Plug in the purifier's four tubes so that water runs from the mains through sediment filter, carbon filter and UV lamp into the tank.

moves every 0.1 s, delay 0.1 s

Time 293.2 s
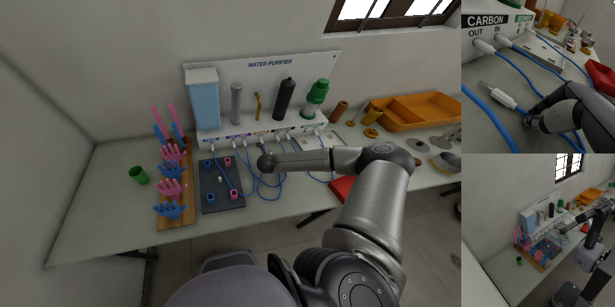C553 R551651350494591542599500514000t515531606i514545606m505537555r492535550e582570297 E489553

R501500500t499514496i502488496m500500499r500501499
R503500500500501499500t499515495i502487495
R506500500500502499500m500500498r500501498
R507501501500503499500i501485495m500501498
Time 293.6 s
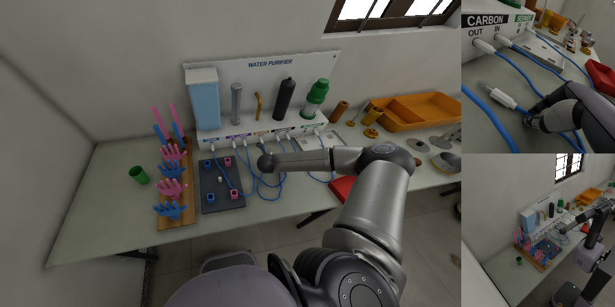C553 R552651350494591542599500513000t515531606i515546606m505537555r492535549e583570297 E489553

Rt498515495
R503501500500502500500t499516494i502484494
hold
hold
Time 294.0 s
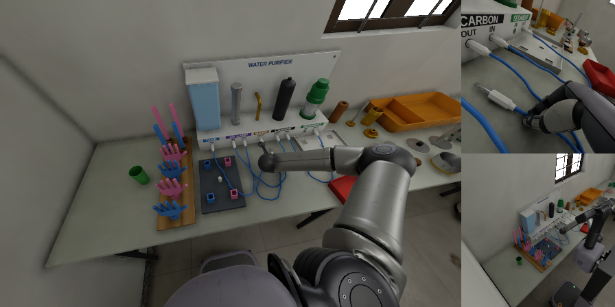C553 R553651351496591542599500511000t515530606i514544606m505538553r492536547e583570297 E489553

hold
hold
hold
Rt499514495i502490496m500499501
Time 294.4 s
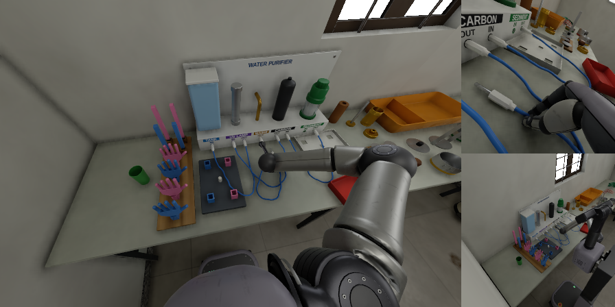C553 R554651351496591542599500510000t515530606i514544606m505538553r492536547e583570297 E489553

Rt498503498i500501499m500499504r500499504
Rt498493499i499511500m500499508r500498507
Rt498491499i499515500r500499506
Rt498491499i499516498m500500505r500499505
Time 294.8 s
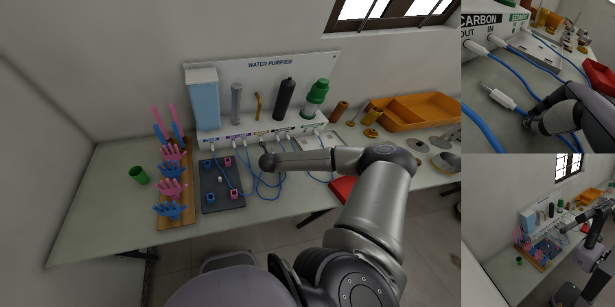C553 R554651351496591542599500510000t515528605i514545606m505537557r492535551e583570297 E489553

Rt498491499i499514498
Rt498492499i499509498
Rt497493500i499501501m500500501
Ri500497501
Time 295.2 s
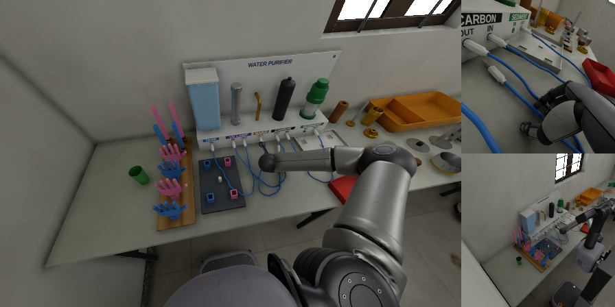C553 R554651351496591542599500510015t514521604i513562604m505537561r492534555e583570297 E489553

Ri500495501
R499497500t499499500i500499500
R499493501t500507500i500496500m500500499r500500499
R498487505t501512499i501493499m500500497r500500497
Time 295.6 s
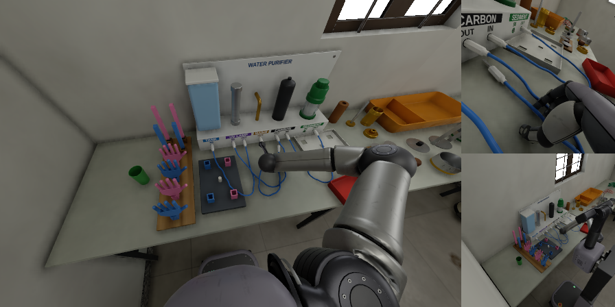C553 R554651351496591542599500510018t512518604i513559605m506537562r492534556e583570297 E489553

R497482510500499500500t501513498i501491498
R496482513t500498501i500501501m499500500r500500499
R496486513500498500500i499504501m500500502r500500502
R497491509m500500502
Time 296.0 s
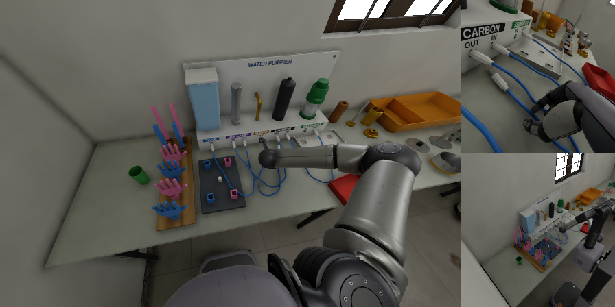C553 R553647353495591542599500511004t513528603i513553604m505537560r492534553e583568297 E489553

Rm500500502
hold
hold
R499500502500502500500
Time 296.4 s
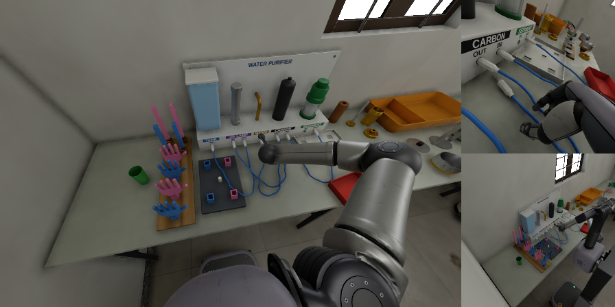C553 R553645355495591542599500512013t512521605i512558605m505537562r492534555e583567297 E489553

R499501504500505500500
R499503509500510499500
R499504512500515499500
R499506516500519499500
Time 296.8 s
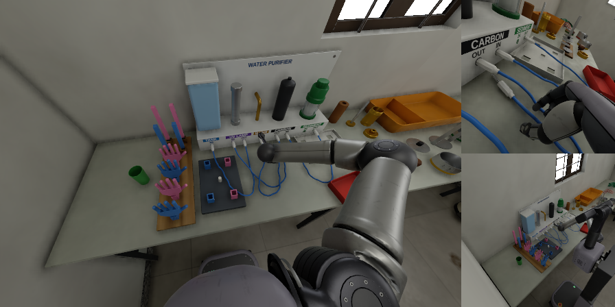C553 R553645357497591542600500507014t512521605i512558605m505537562r492534555e581567299 E489553

R499506517500521500500
R501506516501519500500
R503505514501516500500
R507506510501511500500
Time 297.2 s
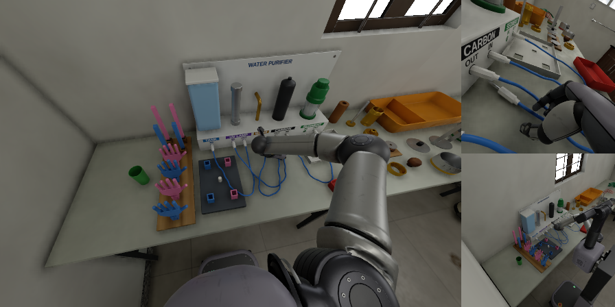C553 R553647362507591541599499485014t512521605i512558605m505537562r492534555e573569304 E489553

R510507507
R506508504500501500500
R499508504500497500500
R491505504500495500500
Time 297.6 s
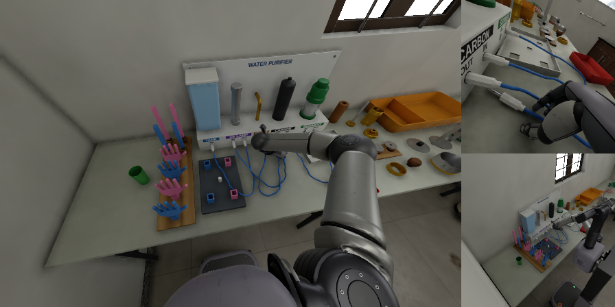C553 R556650366511591541597500476014t512521605i512558605m505537562r492534555e570572306 E489553

R487502504500494500500
R486500503500494500500
R487500503500495500500
Rt499498500
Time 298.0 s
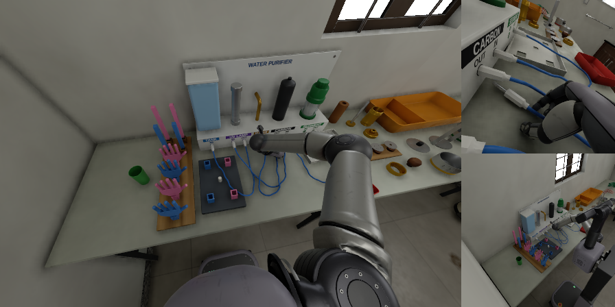C553 R553651367508591542598500482012t513522604i512558605m505537562r492534555e568572307 E489553

hold
Rt499497500
hold
R499500499t499497500
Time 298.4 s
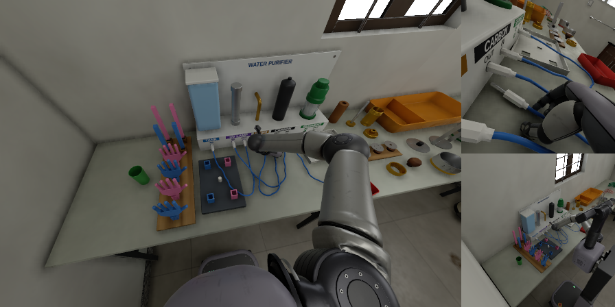C553 R551651368507591542599500484013t513522604i512558605m505537562r492534555e567572308 E489553

Rt499497500
Rt499503500i500495500
Rt500504500
hold
Rt500504500i501495500
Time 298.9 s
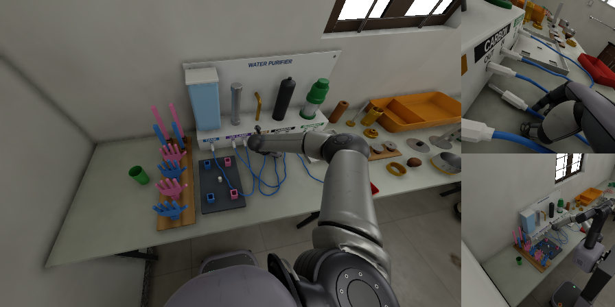C553 R551651368507591542599500484010t513523604i513555605m505537562r492534555e567572308 E489553

Rt500503500i501495500
Rt500503500i501494500
R499500500t499504500i500494500
Ri500494500
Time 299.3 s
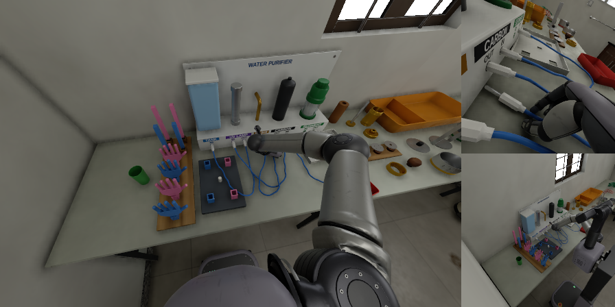C553 R551651368507591542599500484005t513526604i514550606m505537562r492534555e567572308 E489553

Rt499504500i500494500
Rt500504500i501493499
Rt500504500i501493498
Rt499505500i501493498
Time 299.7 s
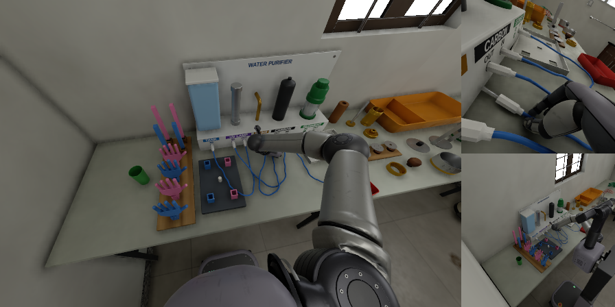C553 R551651368507591542599500484000t513529605i514545606m505537562r492534555e567572308 E489553

Rt500506500i501496499
Rt500503499i501495499
Rt500509497i502489496m500500499r500500499
Rt501513495i503484494m500500497r500500497
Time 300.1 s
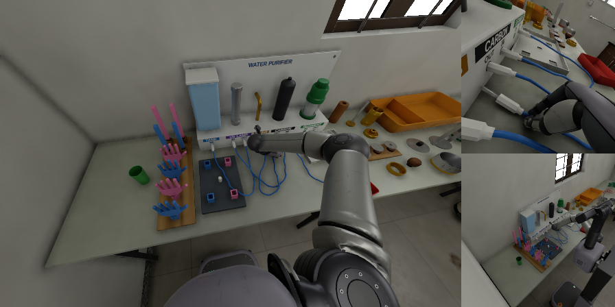C553 R551651368507591542599500484000t513530605i514546606m505537562r492534555e567572308 E489553

Rt501515495i503483494
Rm500500497
Rm500500497r500500498
Rr500500498
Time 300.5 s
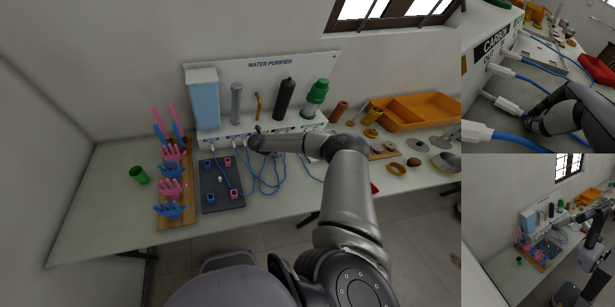C553 R551651368507591542599500484000t512530605i514544606m505537559r492534552e567572308 E489553

R499501499500498500500m500500497r500500498e502503499
R499501498500496500500r500500498e506503497
R499501497500491500500m500500498r500500498
R499500495501485499500m500500498r500501498
R499500494501481499500m500500498r500501498
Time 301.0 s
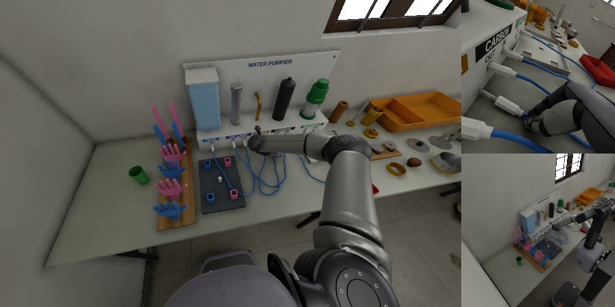C553 R551651367505590542599500488000t512530605i514544606m505537556r492534549e569572307 E489553

R499500494501480500500m500500498
R499500497501482500500m500501498r500501499
R500501502500486500500
R500501504500491500500r500501499
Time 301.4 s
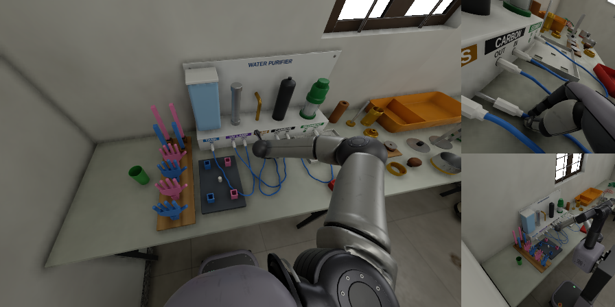C553 R550651366496590544600500509000t512530605i514544606m505537553r492535548e574571304 E489553

hold
hold
hold
hold
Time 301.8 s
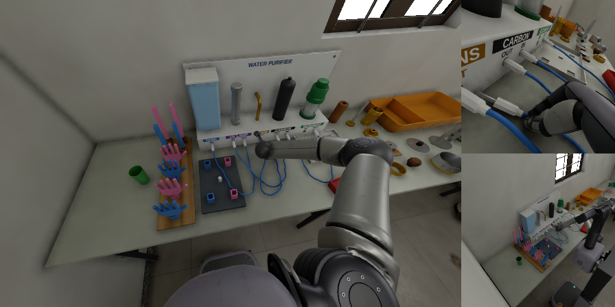C553 R550651367493590543599500517000t512530605i514544606m505538553r492536547e576570303 E489553

Ri503485494
Rt501510497i502491497m500499502r500500502
R499500501t501500499i500503500m500498506r500498505
Rt500493499i499512500m500499506r500497506
R499500501t500492499i498514499m500500505r500498506
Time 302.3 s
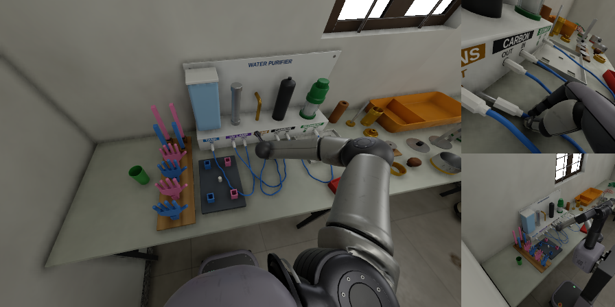C553 R550651367492590543599500517000t513529605i514544606m505537555r492535548e576570303 E489553

Rt500492500i498513498m500501505r500500505
Rt500493500i499510498m500500504
Ri500502500m500500502
Ri500499501m500500501
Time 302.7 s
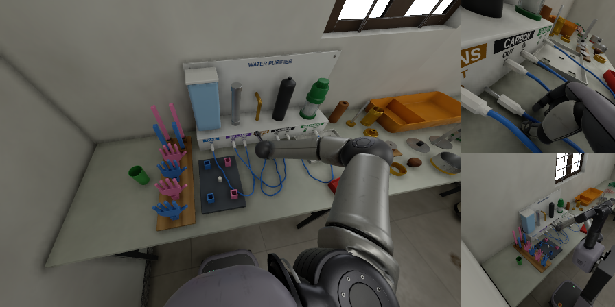C553 R550651367493590543599500517012t513522604i512558604m505537561r492534555e575570303 E489553

hold
hold
hold
Rt500506499i501495499m500500499r500500499
Rm500500497r500500497
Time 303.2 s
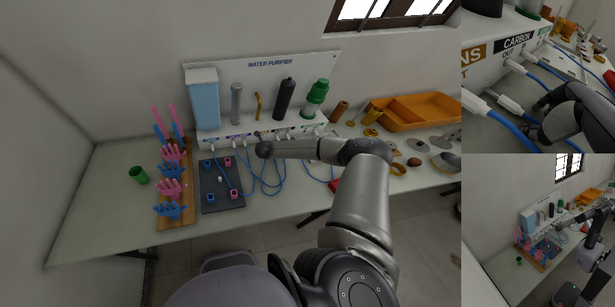C553 R550651367493590543599500517015t513519604i513558605m505537562r492534556e575570303 E489553

hold
R499499502t500504499i500496499m500500497
R499499506500501500500t500498501i499503501m500500502r500500502
R499499509
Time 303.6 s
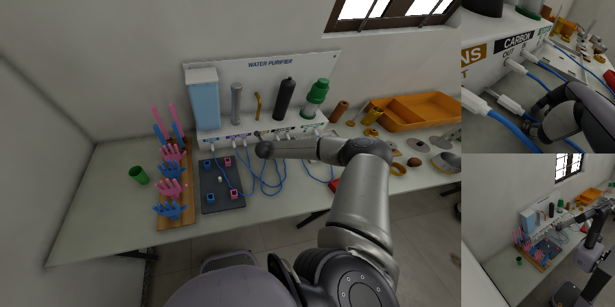C553 R550651367493590543599500517007t513525603i514553604m505537559r492534553e575570303 E489553

R498500512501502500500
R498500512501502500500m500500502
R498501512i500501500m500500501
R498502511t500499501
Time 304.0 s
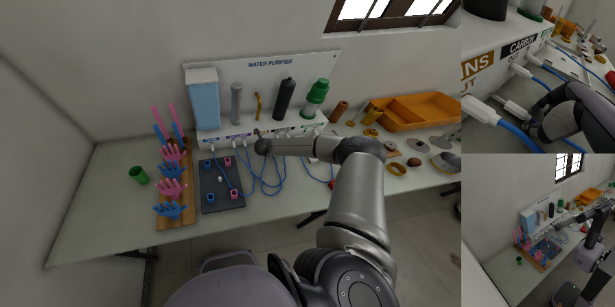C553 R550651371493590544599500515011t513523604i513556606m505536562r492534555e573571305 E489553

R498503509500501499500
hold
Rt500498500
hold
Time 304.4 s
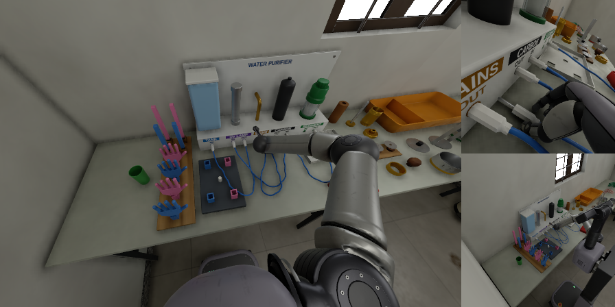C553 R550651375494590544599500514011t513523605i513557605m505536562r492534555e571571307 E489553

hold
Rt500498500
R499503501
Rt500504500i500495500
R498503501
Ri500494500
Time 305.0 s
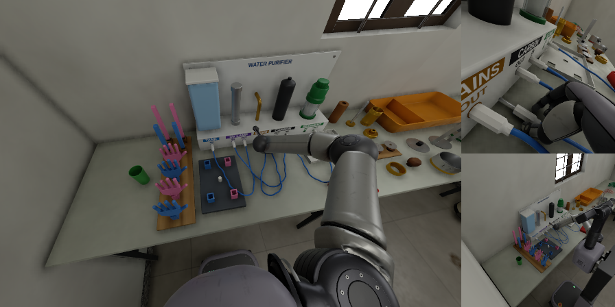C553 R550651375494590544599500514010t513523604i513555606m505536562r492534555e570571307 E489553

Rt500504500i501494500
R500500499t500504500i501493500
R500494496t500504500i501493499
R502484492499499500500t499501500i500496499
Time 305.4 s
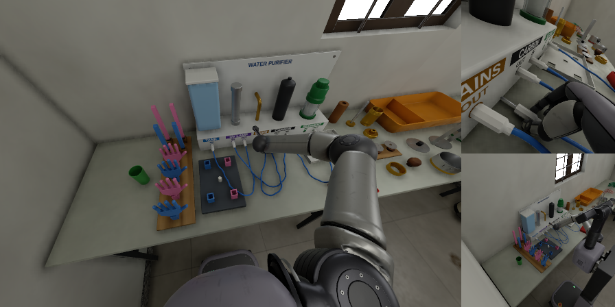C553 R550651375495590544599499514005t513526605i513551607m505536562r492534555e570571306 E489553

R504473487t500508498i501490497m500500499r500500499
R508466481498497500500t501514496i502487495m500500497r500500497
R511464475496496499500t502512496i502489496
R511469475495495499500t502512496i502489496m500500497
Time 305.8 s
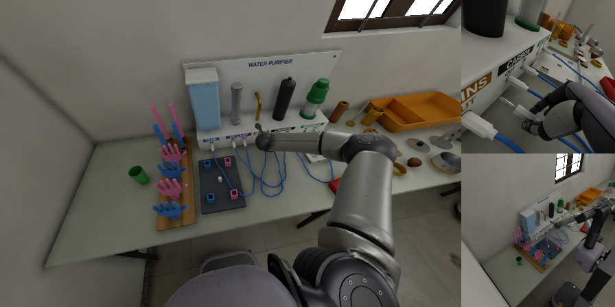C553 R551643370494590542599500516004t512526605i513548606m505537561r492534554e575567303 E489553

R509476479496496499500m500500497r500500498
R505484486497497500500t501514496i502487496r500500498
Rt501512497i502489497m500500497r500500498
Rr500500498
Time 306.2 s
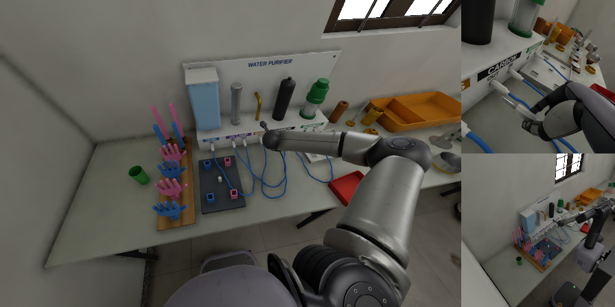C553 R554635364492592538598500520003t513527604i513549606m505537557r492534551e583563296 E489553

Ri501488496m500500497r500500498
Rr500501498
hold
Ri502488496m500501498r500501498
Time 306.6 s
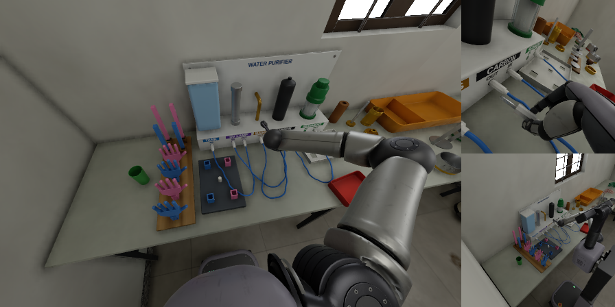C553 R554635363492592538598500521003t513527605i513549606m506537554r492535549e584562296 E489553

B500499500
B500491500
B501477500
B502462499
R505501500500500500500 B503450499
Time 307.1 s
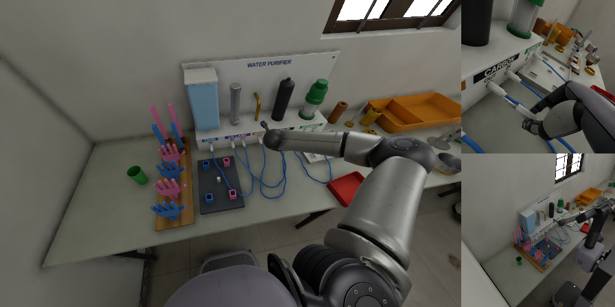C553 R555634364493592538598499521004t513527605i513549606m506538553r492535547e586563296 E489553

B503443498
B503443499
B503450499
B502461499
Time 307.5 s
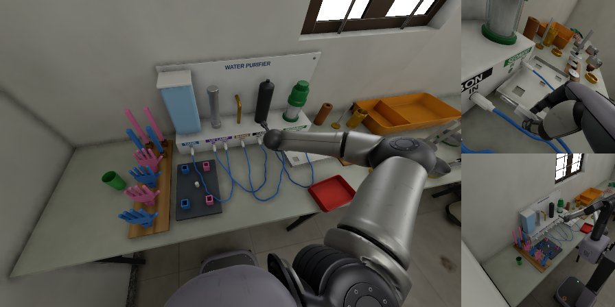C554 R554635363492592538598500520004t513527605i513549606m506538553r492535547e583562295 E489553

B501476499
B500491500
hold
hold
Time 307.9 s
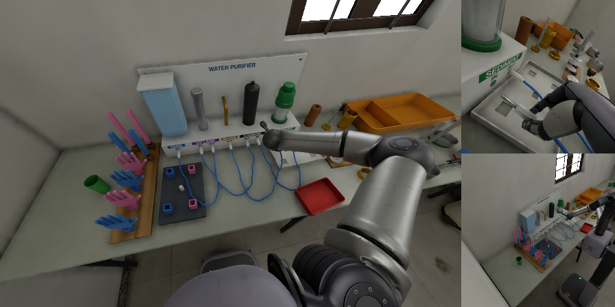C554 R553635363492592538598500521004t513527605i513549606m506538553r492535547e582562295 E489553

hold
hold
hold
hold
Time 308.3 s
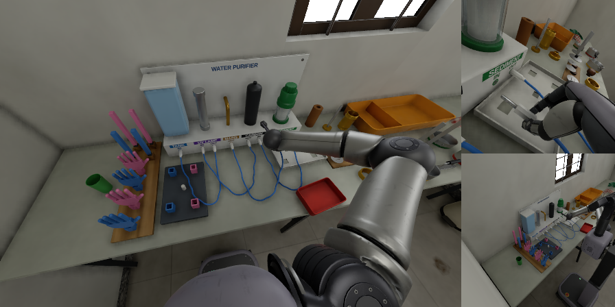C553 R554635363493592538598500521004t513527605i513549606m506538553r492535547e584562296 E489553

hold
R502502501
R507506504
R513512508
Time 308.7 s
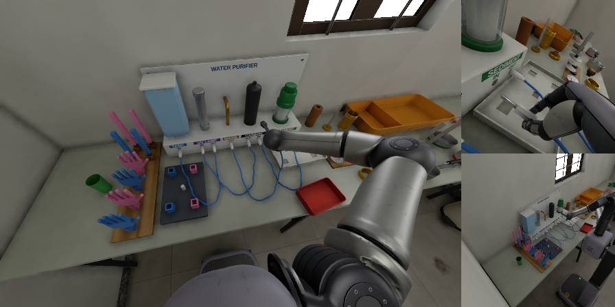C553 R555635363493592538598499521004t513527605i513549606m506538553r492535547e584562296 E489553

R517516511500501500500
R519518514
R517516517
R511511517
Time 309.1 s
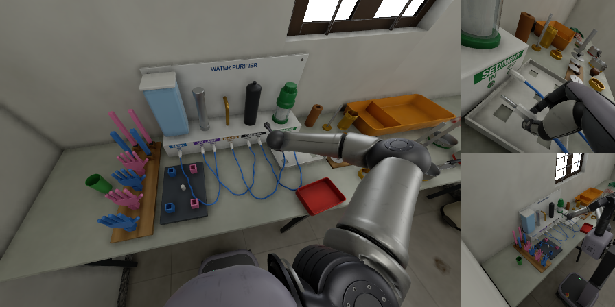C553 R560640367493592538598500520004t513527605i513549606m506538553r492535547e583564296 E489553

R504506515
R500502510
hold
hold
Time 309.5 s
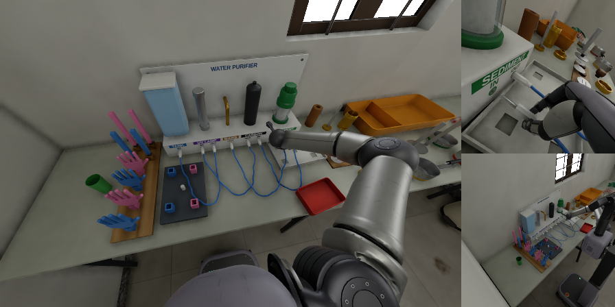C553 R563643372493592537598500520004t513527605i513549606m506538553r492535547e581566298 E489553

hold
hold
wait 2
R501498501498498500500
R501498503496497500500
